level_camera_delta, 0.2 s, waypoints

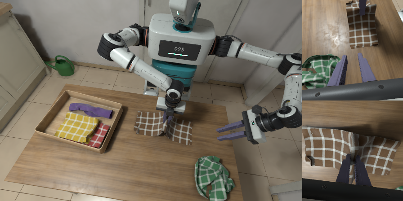R 126 722 403, 0 100 0, 98 0 -20, 12. L 357 640 292, -56 82 10, 17 0 98, 30. Base. Camera 800, 5 80 59, 100 -6 0

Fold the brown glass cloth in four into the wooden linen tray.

R500486500500500500493 L500500500 B500500500
